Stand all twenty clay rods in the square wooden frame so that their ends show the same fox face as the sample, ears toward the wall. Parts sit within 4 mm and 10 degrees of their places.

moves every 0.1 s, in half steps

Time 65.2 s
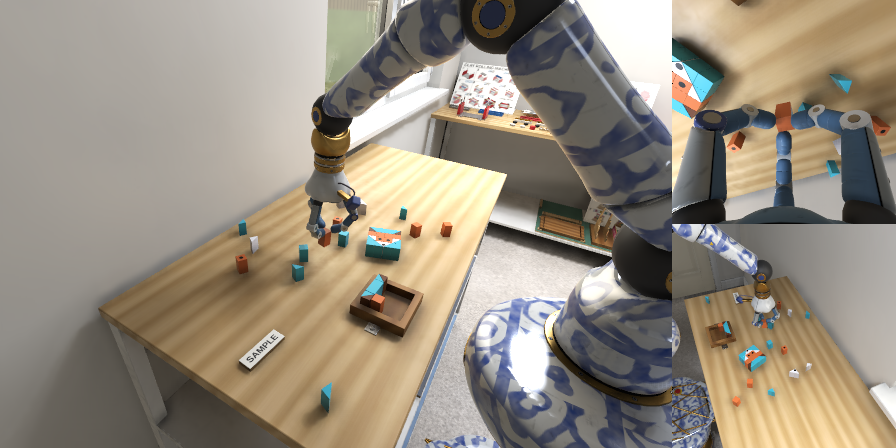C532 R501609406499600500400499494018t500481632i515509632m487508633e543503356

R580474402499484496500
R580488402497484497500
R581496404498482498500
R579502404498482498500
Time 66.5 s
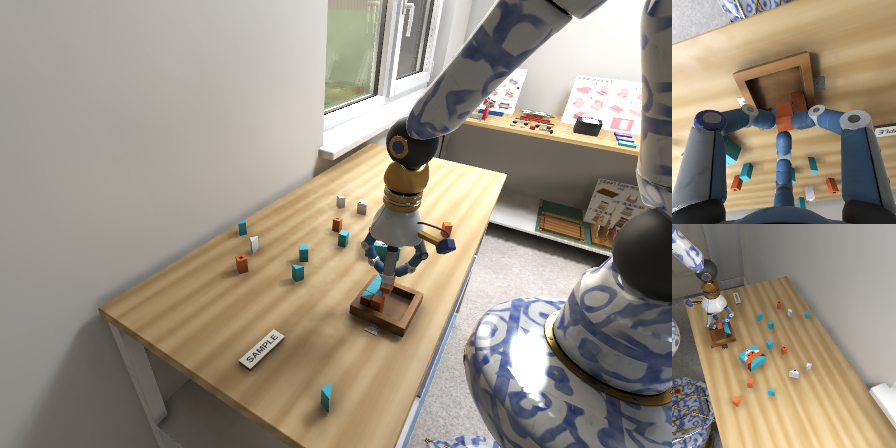C532 R529610373500600499403500475018t500481632i515509632m487508632e568484340

R500502500501498496500
R498506502503496493500
R498514502
R500518502
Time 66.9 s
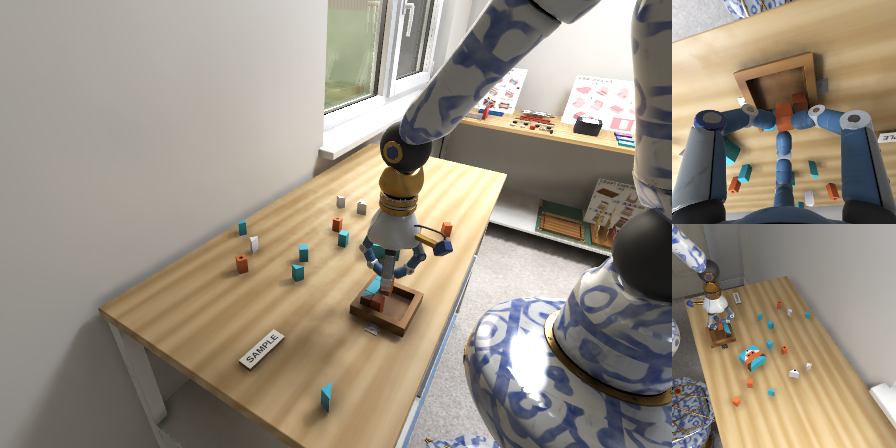C532 R528612373503600500404503473018t500481632i515509632m487508632e565485340

R502528500
R500534500e470514505
R496530499
R493522497
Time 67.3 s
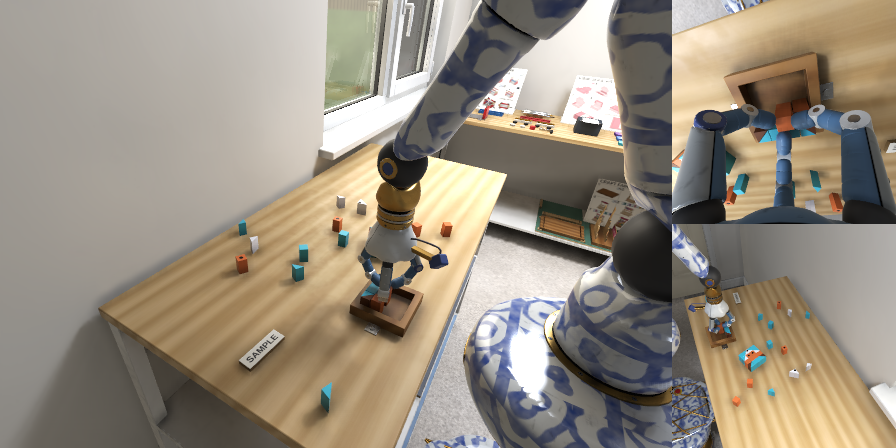C532 R528618373503600500404503473018t500481632i515509632m487508632e560487341

R493512497
R493504497
R495500497
hold
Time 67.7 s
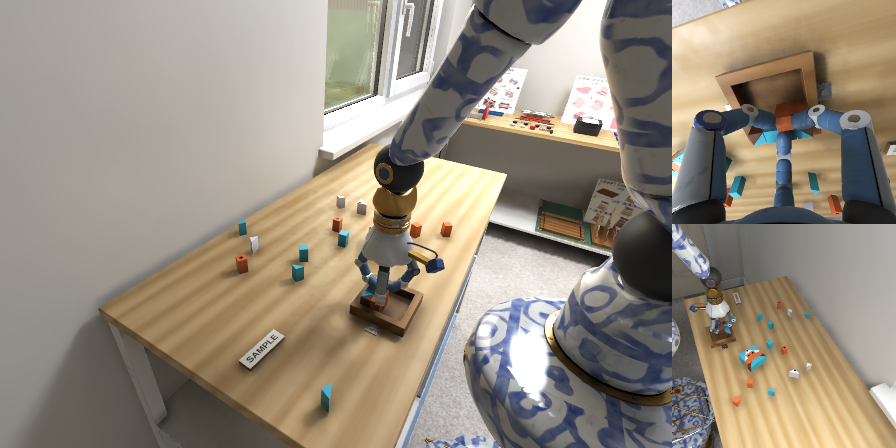C532 R527619373503600501404503473018t500481632i515509632m487508632e558488342

hold
hold
R500500500500500502500t500501500i499499499m500499500
R500502500t500499500i499500500m501500500
Ri501501500m499501500
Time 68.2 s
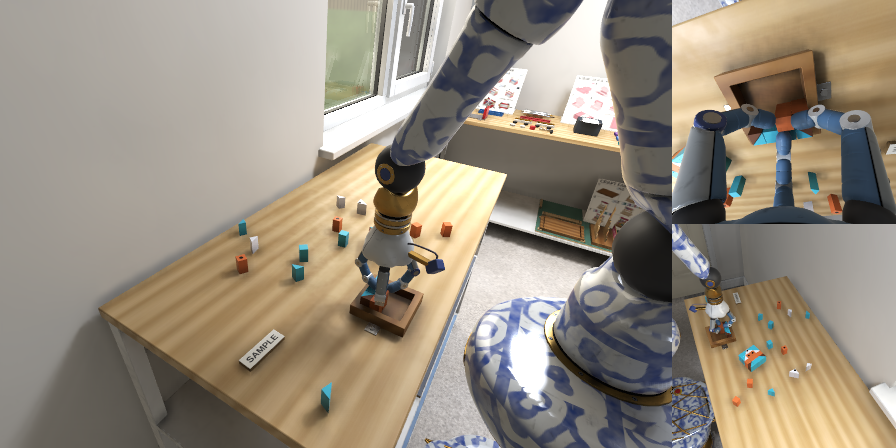C532 R527619373502600501404502473018t500481633i515509632m487508633e558488342

Rt500498500i502501500m498501500
R500494500t500496500i504502500m494503500
R501488504t500494500i506503500m492505500
R507480515500502500500m493504500
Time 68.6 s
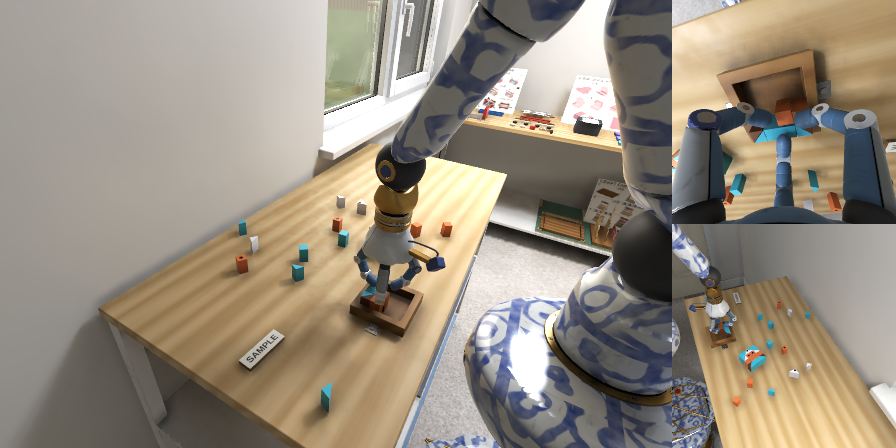C532 R527618373502600501404502473029t500476633i519511632m481511632e559488342

R516470533500506500500i504502500
R530462567500514502500
R544462595498520502500
R551474609498524500500
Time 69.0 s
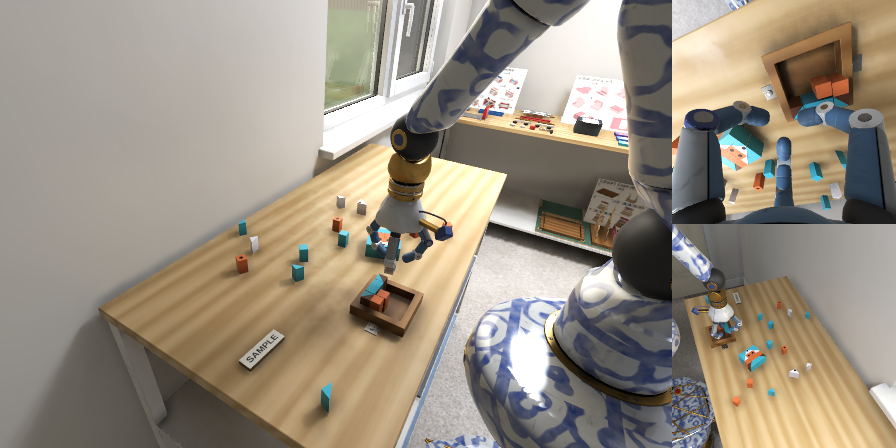C532 R534611388501600500401500484035t500474632i522512632m478513633e565486345

R552490611500524500500
R552500611502524500500
R552502611502524500500e485522553
R552506611502524500500e485528559
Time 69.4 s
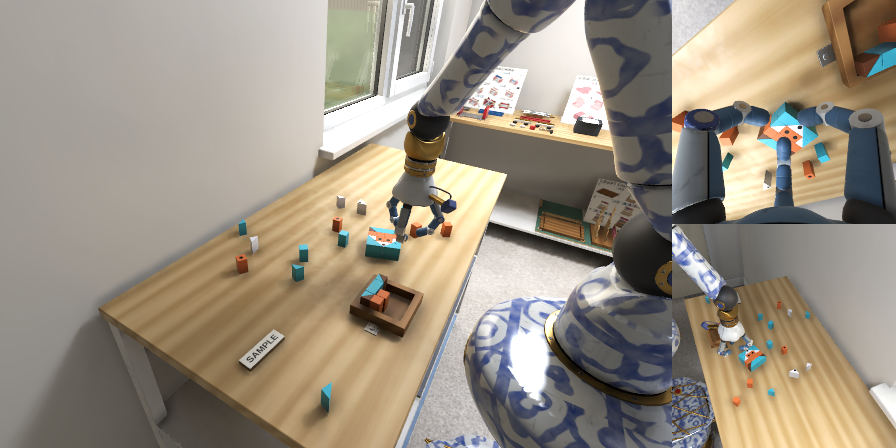C532 R544610412501600499400501501035t500474632i522512632m478513633e564489357

R550514610502524502500e486534567
R552528611500524502500
R551540605500522502500
R539540579502516500500
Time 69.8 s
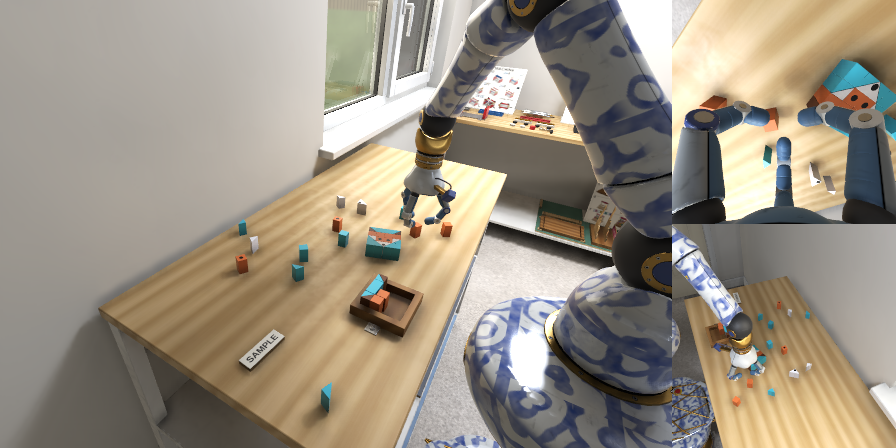C532 R555617434500600499402500517035t500474632i522512632m478513633e562498373

R524532550502510500500
R509516523
R502506508502502502500
hold
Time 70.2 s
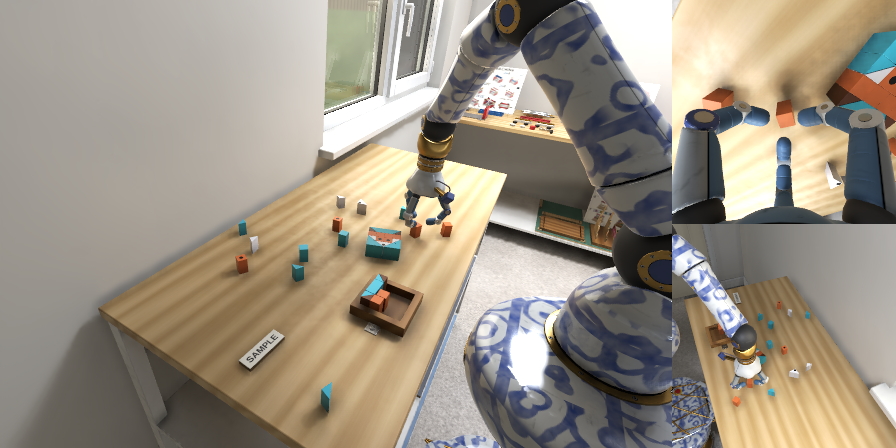C532 R557620439499600499402500521035t500474632i522512632m478513633e562503379

hold
hold
hold
R500506498t500506500i496498500m504498500
R499510496500502498500
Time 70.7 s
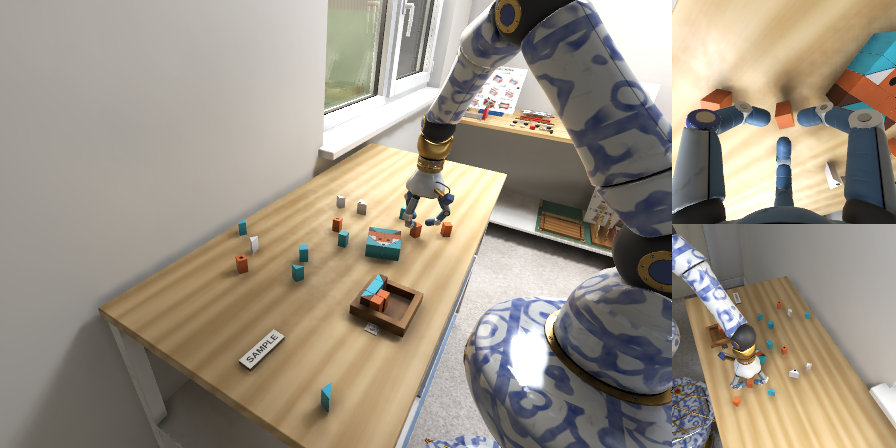C532 R557621438499600500402500521031t500477633i521512632m479512633e562502379

R500508498i496498500m504498500
Rt500503500i496498500m504497500
Rt500503500i496498500m504497500
Ri496498500m504497500
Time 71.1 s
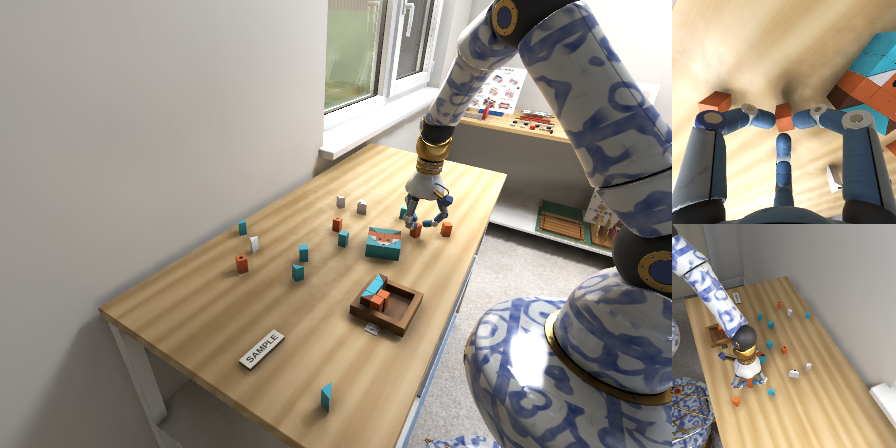C532 R557621438500600500402500522021t500482633i516509632m484509633e561503379

Rt500503500i496498500m505498500
Rt500504500i496497500m505498500
Rt500500499i499499499m502499499
Rt500501498i498498497m502498497
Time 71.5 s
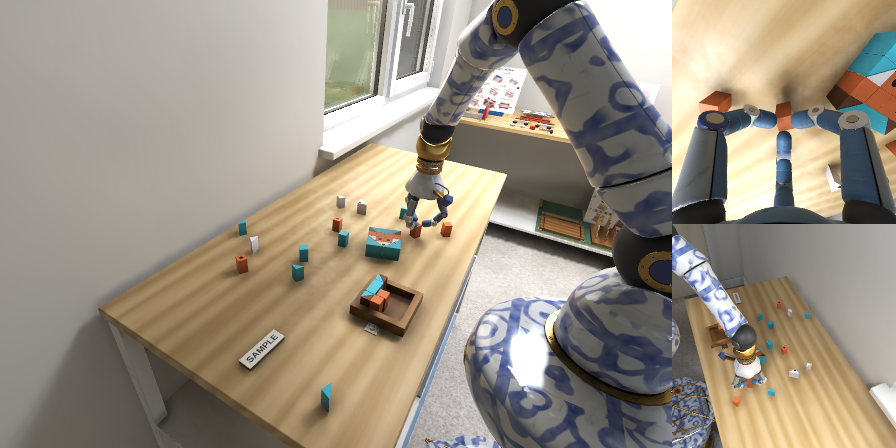C532 R557621438500600500402500522018t500482633i515509633m486508634e561503379

Ri498498497
Rt500501499i498499498
R500492500i498499499
R499482496502498500500
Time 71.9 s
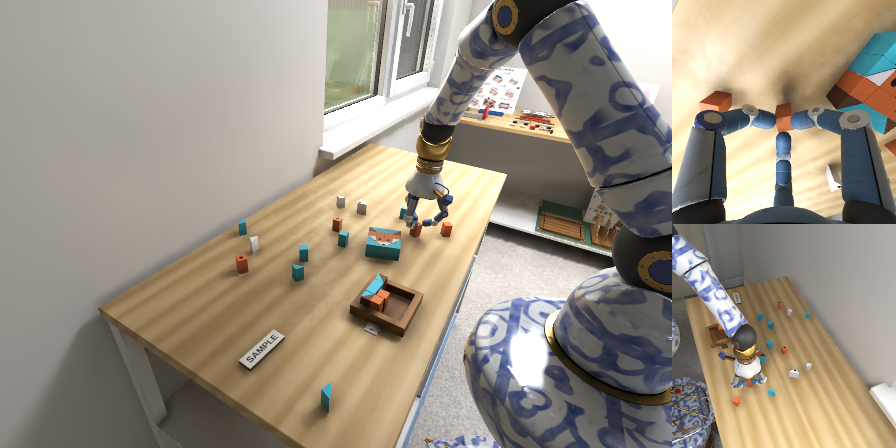C532 R557620438500600500402500522019t500482632i515508632m485508632e561503379

R494468483502496500500
R485458460500492500500
R467448426500484500500
R453446394500476500500
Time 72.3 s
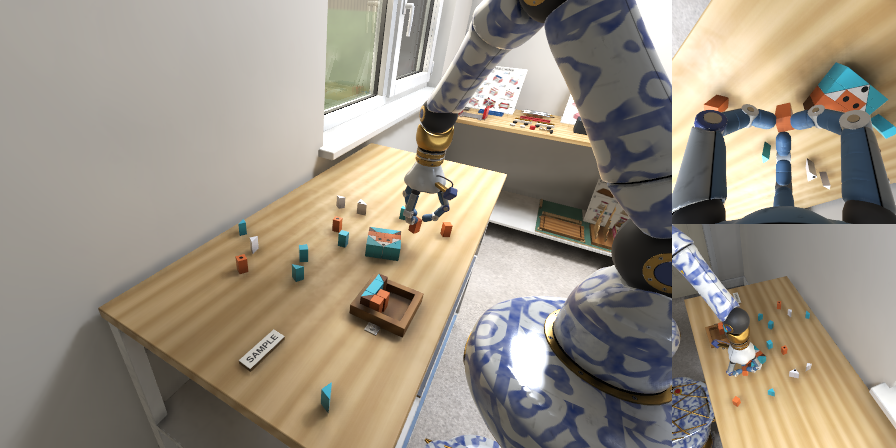C532 R552611427500600501401500513019t500482632i515508632m485508632e563495370

R447458377498472500500
R447476375498472498500e516462416
R445490377498472498500
R445496373498474498500
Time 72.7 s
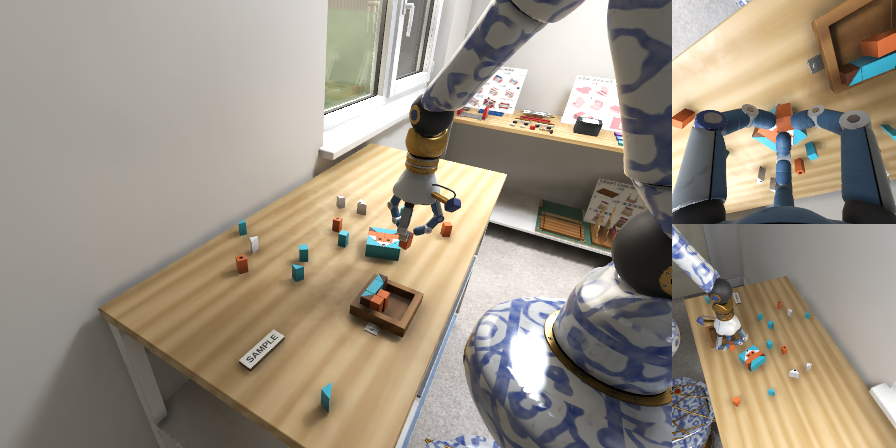C532 R541607401500600501400500493019t500482632i515508632m485508632e567486352

R447502375498474500500
R450508380498474500500
R461514408498478498500
R475516442498486498500
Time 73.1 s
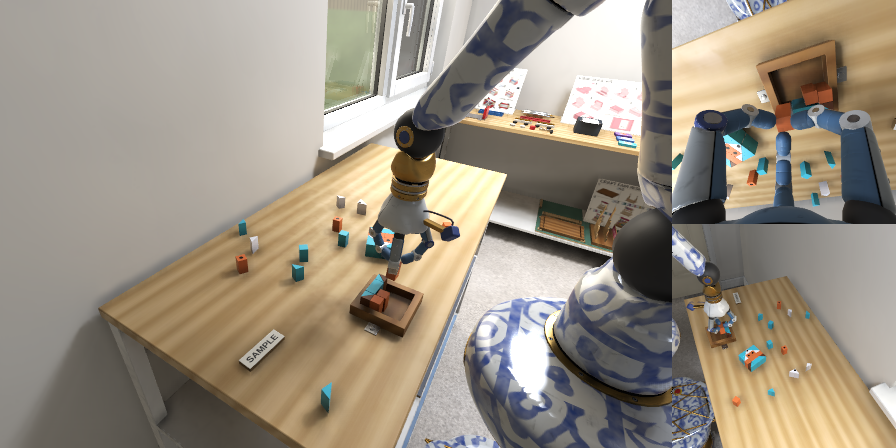C532 R532609379501600501403501476019t500482632i515508632m485508632e569483342

R488510474498494500500
R498504490
hold
hold
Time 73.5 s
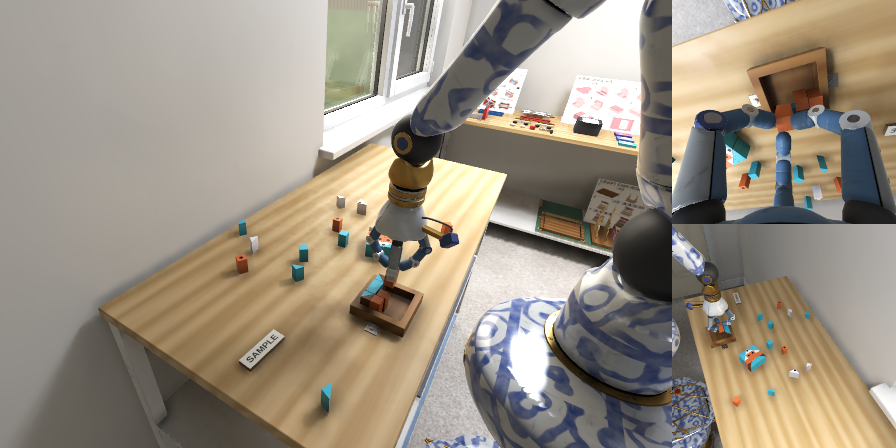C532 R531610377500600500403501475019t500482632i515508632m485508632e568484342

R498502500497500495500
R496506501496498491500
R496514501
R498520500500500498500
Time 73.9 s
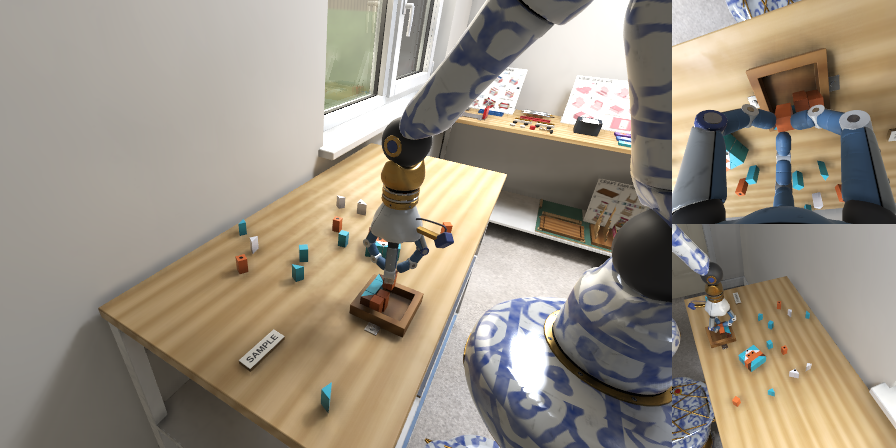C532 R531612377505600498403504474019t500482632i515508632m485508632e565485342

R502528500
R500534500m501498499
R498530500
R494522499
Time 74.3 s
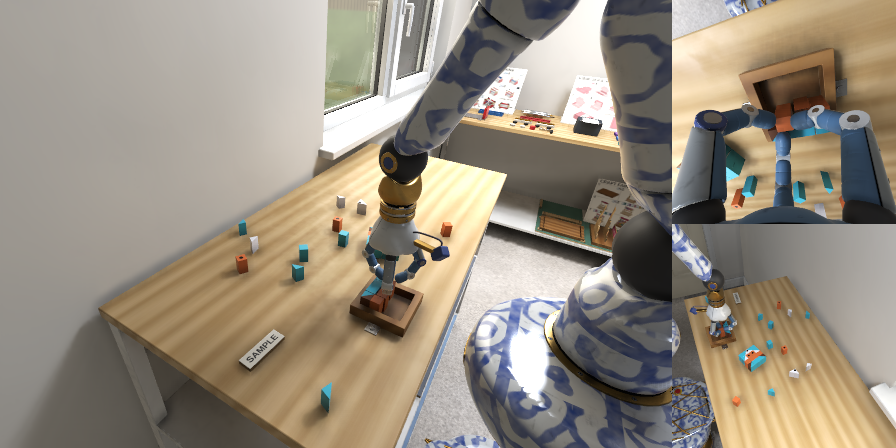C532 R530618377505600498403505475019t500481633i514508632m485507632e560488345

R493512497
R493504497
hold
hold
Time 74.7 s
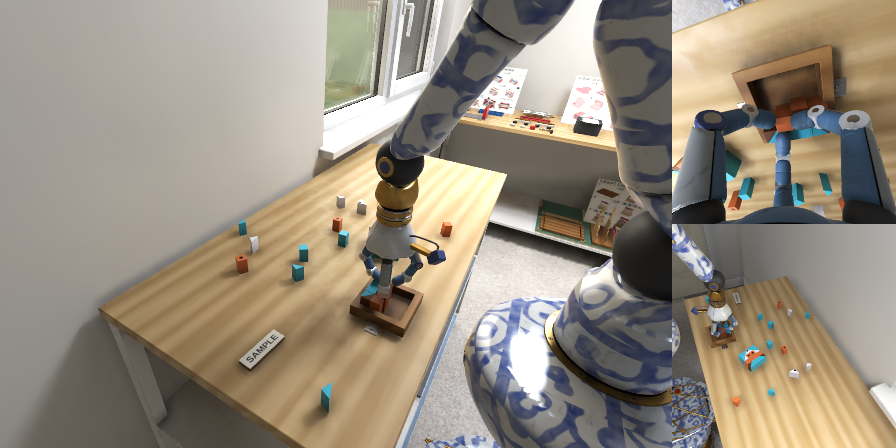C532 R529619377505600499403504475019t500481633i514508632m485507632e558489345

hold
R500500500i499499500m501500500
R500502498502500498500t500500501i499500500m501500500
Rt500499500i501501500m499500500
Rt500498500i502501500m498501500
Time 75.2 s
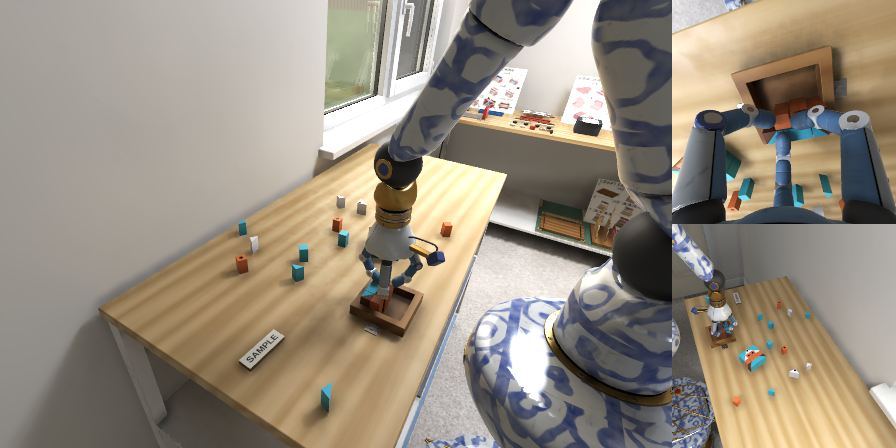C532 R529619377506600499403506475019t500481633i514509632m485507632e558489344

R500494500t500496500i504502500m496502500
R501488504t500494500i507504500m493505500
R512480516500498500500
R526472533m496503500
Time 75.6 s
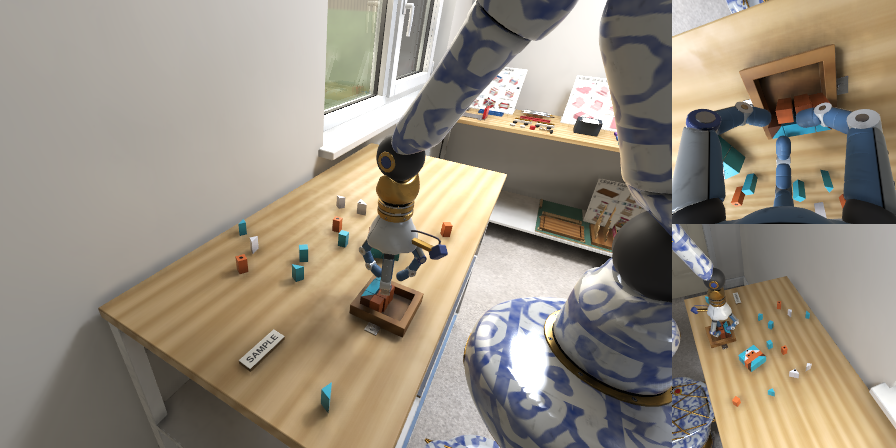C532 R531616379506600499404505474033t500475633i521512632m479512632e559488344

R548462565500498502500e536484514
R568460591500498502500e539486526
R580474607500498502500e532496542
R580492609500496502500e518506551
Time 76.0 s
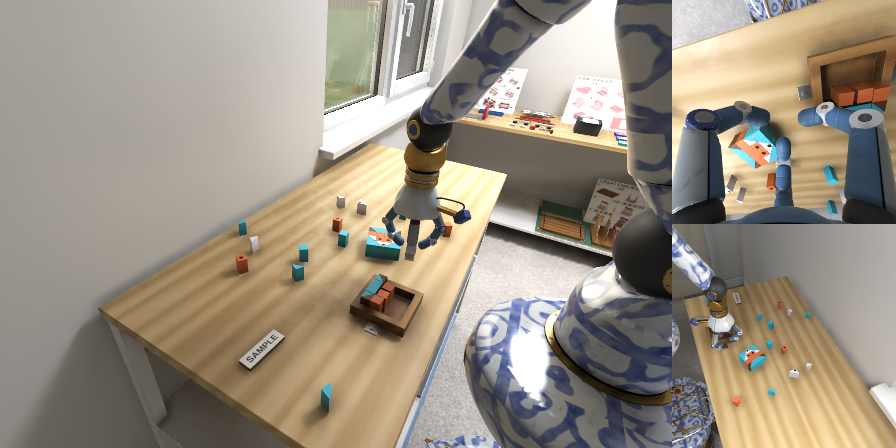C532 R545610398504600499404503472035t500475633i522513632m478512633e567486350

R580500609500496502500
R582502609
R582506607502498502500
R580514607502496502500
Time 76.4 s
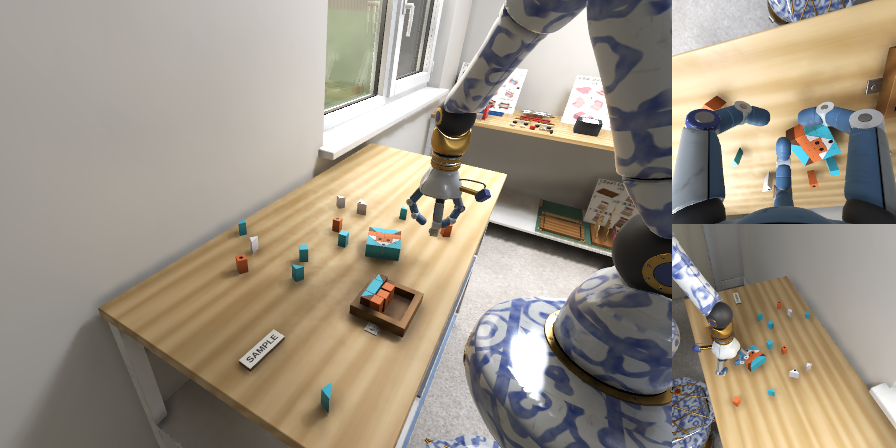C532 R561611420502600499405501470035t500475633i522513632m478512633e570489363

R580528607502496502500
R577540604502498502500
R559540579502498502500
R538532549
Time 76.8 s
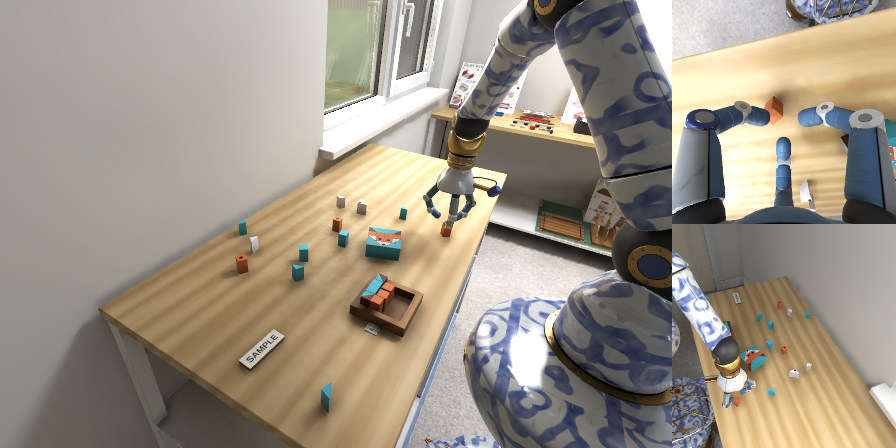C532 R575618439501600499405500468035t500475633i522513632m478512633e574498381

R515516521
R504506507
hold
hold
hold
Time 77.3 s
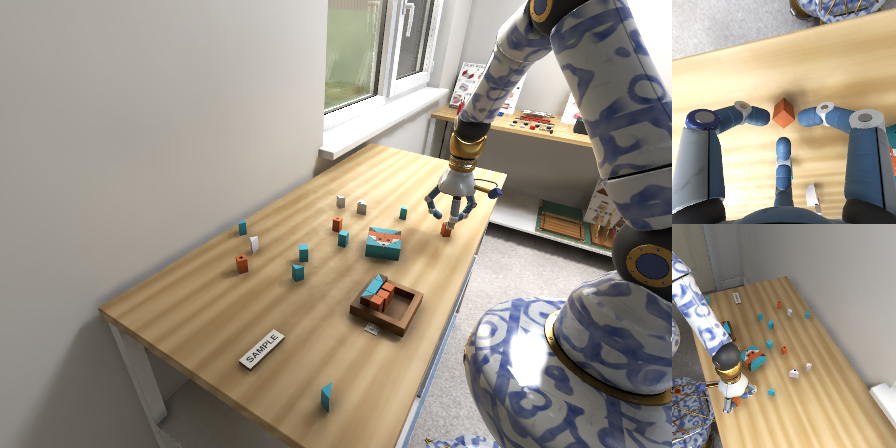C532 R576620441501600500405501468035t500475633i522513632m478512633e575500383

hold
hold
R498498498
hold
hold
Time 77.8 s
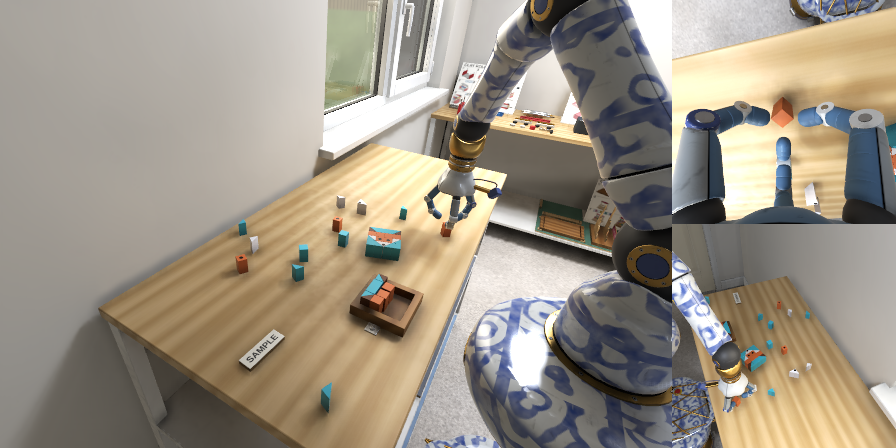C532 R576620441501600500405501468035t500475633i522513632m478512633e574500383

hold
R502506502t500506500i496497500m505498500
R502512502500498502500
R502510502
Rt500503500i496498500m504497500
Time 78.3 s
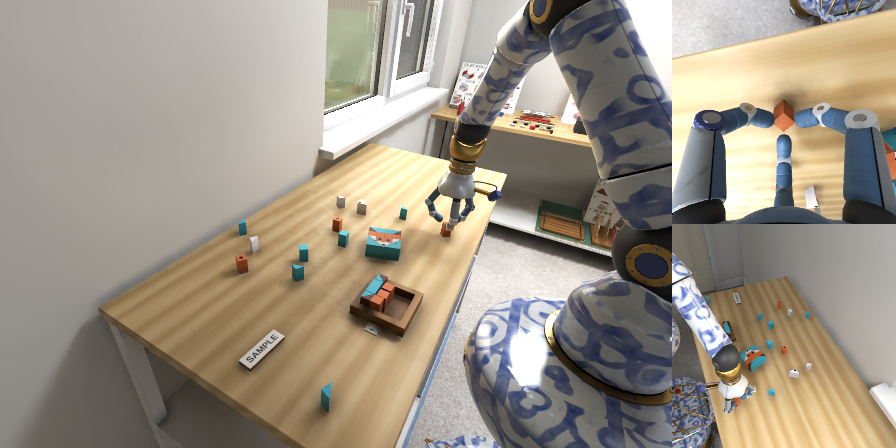C532 R576622441500600500406500467025t500480633i518510632m482511633e575500384

R500500500t500503500i496498500m504497500
Rt500503500i496498500m504497500
Rt500504500i496498500m505498500
Rt500501500i499500500m501500500
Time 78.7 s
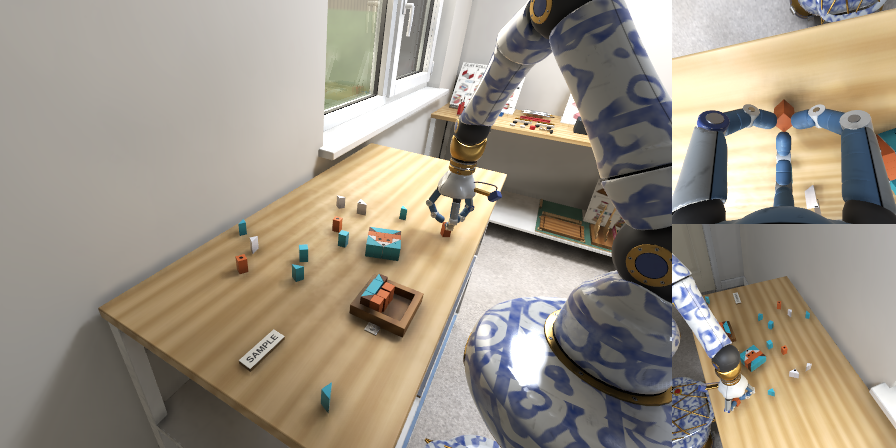C532 R576621441500600500406500467019t500483633i515509633m485508633e575500384

Rt500501498i497499498m503499498
hold
hold
R500498498t500501499
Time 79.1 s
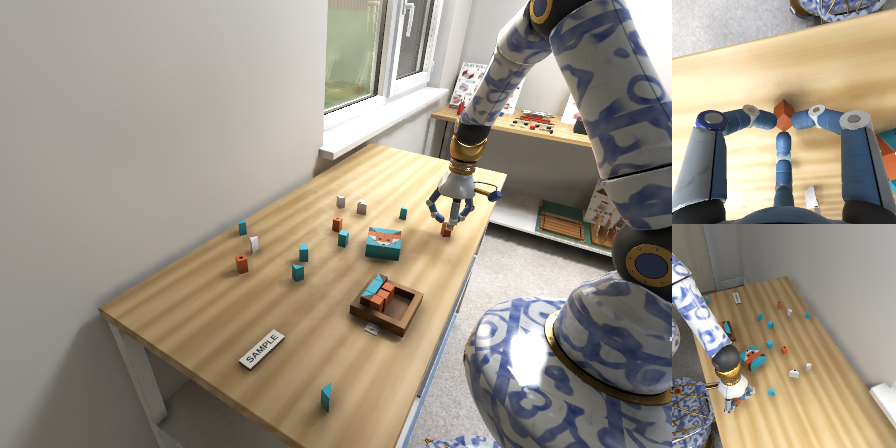C532 R576622441500600500406500467019t500483632i515509633m485508633e575500384

R491492488500504500500e487494487
R477482470500510500500
R453470439498518500500
R437458414498524500500
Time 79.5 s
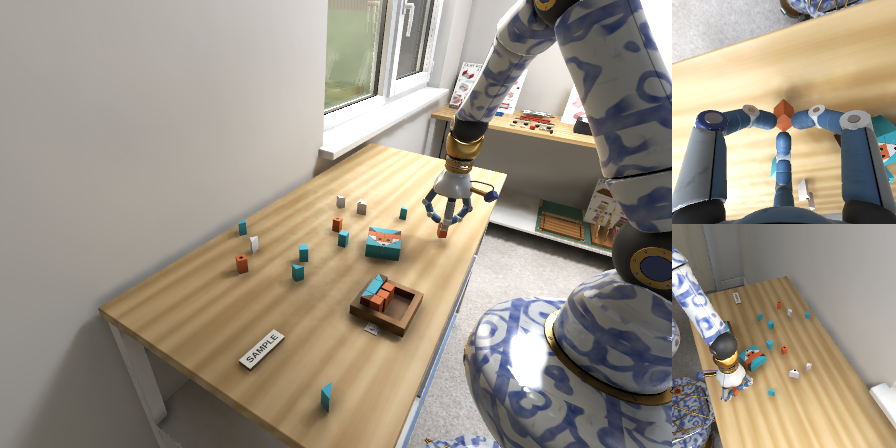C532 R570617432499600500403499476019t500482632i515509633m485508633e572497378

R428448401500528500500
R426446400500530500500
R426458400498530498500
R426476400496530499500
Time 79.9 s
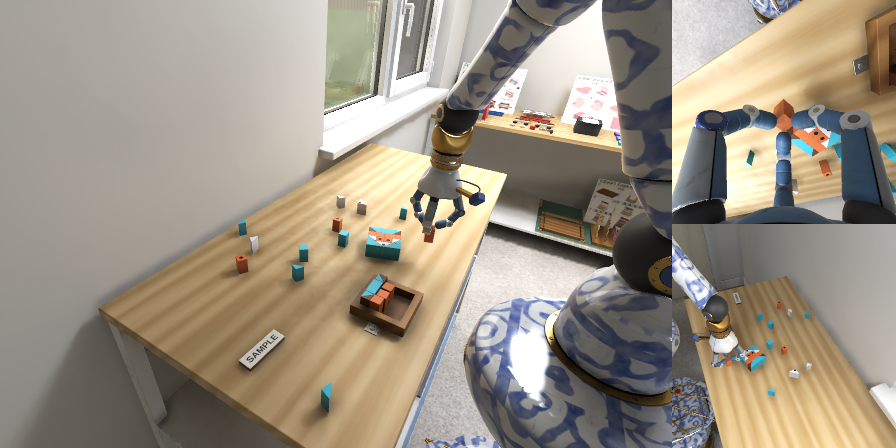C532 R555607411500600501400500497019t500482632i515509633m485508633e570487358

R426490400498530500500
R426496400498528500500
R426502400498528500500
R430508407498528500500e481498453
